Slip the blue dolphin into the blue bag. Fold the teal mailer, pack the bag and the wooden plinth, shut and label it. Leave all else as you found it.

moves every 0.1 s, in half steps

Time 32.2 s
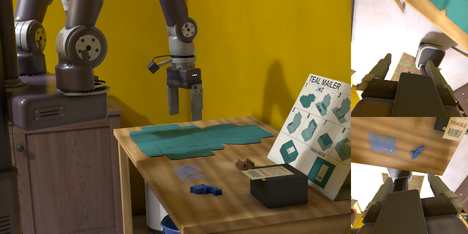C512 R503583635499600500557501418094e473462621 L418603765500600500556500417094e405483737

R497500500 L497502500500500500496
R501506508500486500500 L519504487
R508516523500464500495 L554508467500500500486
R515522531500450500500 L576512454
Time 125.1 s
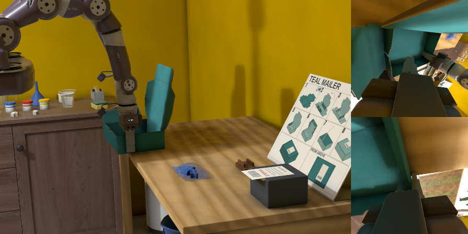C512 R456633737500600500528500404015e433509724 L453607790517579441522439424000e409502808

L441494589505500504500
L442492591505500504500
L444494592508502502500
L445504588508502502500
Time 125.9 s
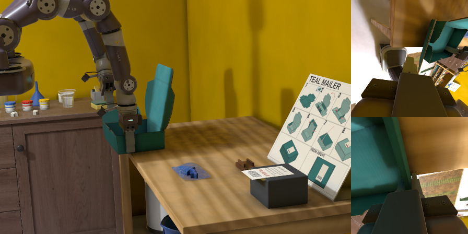C512 R456633737500600500528500404015e433510723 L433615825515583446523444420000e396504831

L496572491494500498500
L501548482
hold
L497500495
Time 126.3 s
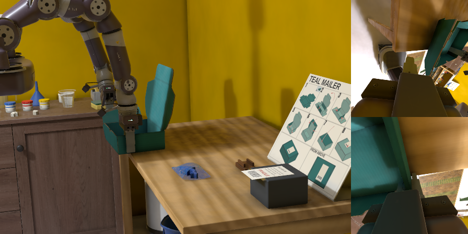C512 R456633737500600500528500404015e433510723 L433624823516581444522442422000e398514833

hold
R497500497500500500490 L498498493
L500488473498498499500
R499502498 L501478448496496499500
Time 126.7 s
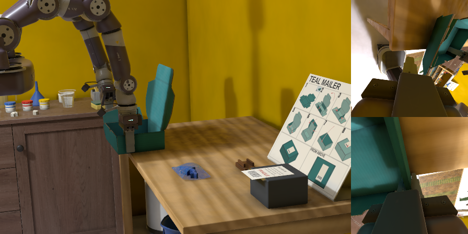C512 R456633737500600500528500404013e433510723 L433622820517581444523441422000e398513832

L502472438496496499500
L503470438496496499500
L507472440
L511474441500500500500
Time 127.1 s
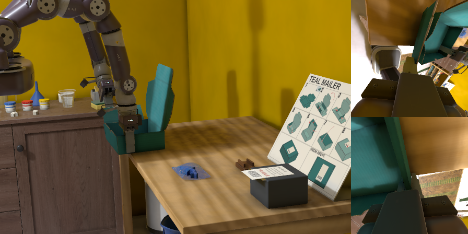C512 R456633737501600500528500404013e433510723 L435615808519580443525440424000e400505825

L513480441506500502500
L513486441513500504500
L512490445517502507500
L509494448517502507500
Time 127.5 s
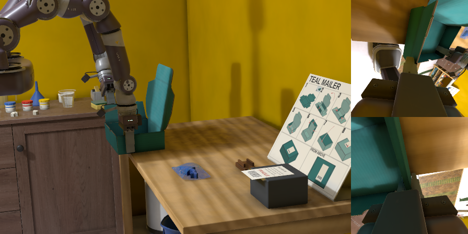C512 R456633737500600500528500404013e433510723 L438610797516586451526448418000e402497814

L507500454517500505500
L504502457517500505500
L504504459517502505500
L501508463517500505500
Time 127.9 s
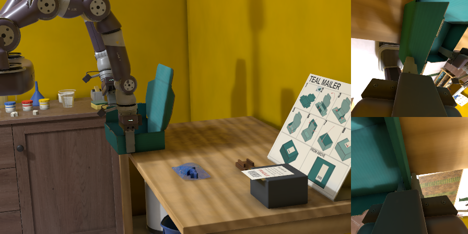C512 R456633737500600500529500404013e433510724 L439611789512592463528461412000e404493803

L500514465521500508500
L501518469524500509510
L495518480528500510509
L491512495533502510539
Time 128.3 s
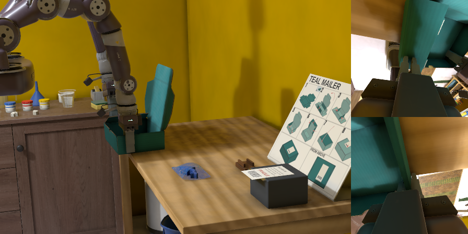C512 R456633737500600500529500404013e433510724 L439614785505598482530481407010e408492793

L489510503535502510500
L493512504533500510522
L495524503521500506500
L498538501510500503497
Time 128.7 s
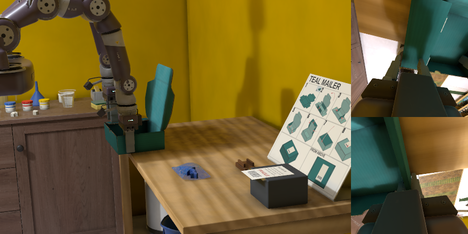C512 R456633737500600500528500404013e433510724 L438617786500600500530500405045e413493785

L496544499
L499544498
L497546497
L497544495
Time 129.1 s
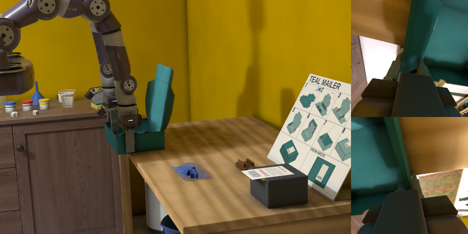C512 R456633737500600500528500404013e433510724 L438626786500600500530500405045e416501784

L497542497
L498540499500500500495
L498528501
L497514503500500500489
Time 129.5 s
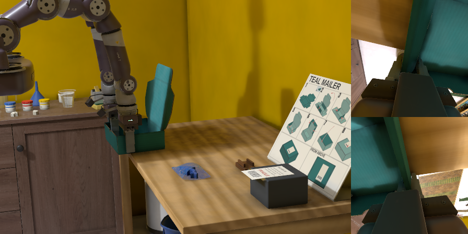C512 R456633737501600500529500404013e433510724 L437632787499600500530500405035e418507784

L495508503
R498500499500502500515 L498504501502500499490
L496504505
L496500507502498501490
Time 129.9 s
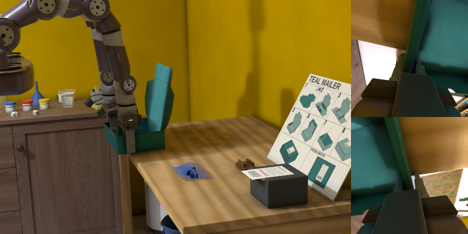C512 R456633737501600500528499404028e433510724 L437633787501600499530499405027e418507786

L496498507503498503490
L496496505504498501490
L495496503504500501490
L496498501504500501490
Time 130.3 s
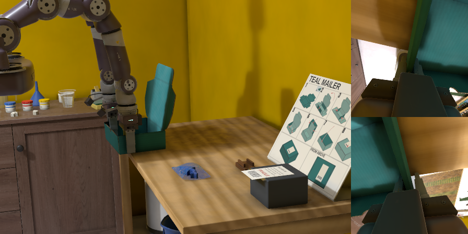C512 R456633737501600500528499404028e433510724 L437632789500600499530499405017e418507787

L498500499504500501491
L499500498504500501491
L499500498504500501492
L499502498504500501492
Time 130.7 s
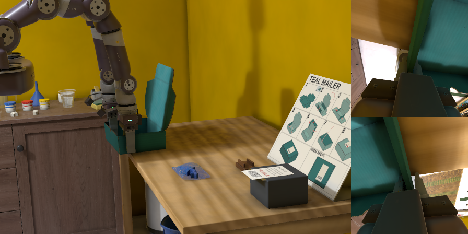C512 R456633737501600499528499404028e433510724 L437632789500600499530499405015e418506787

hold
hold
L496500499
hold
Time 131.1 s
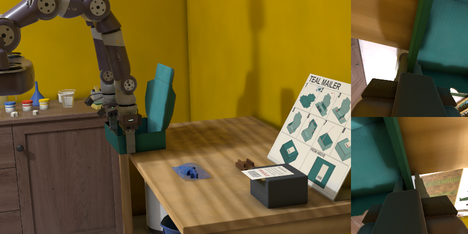C512 R456633737501600499528499404028e433510724 L437632789500600500531500405015e418507787

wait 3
R497500497
hold
R497500497
hold
hold
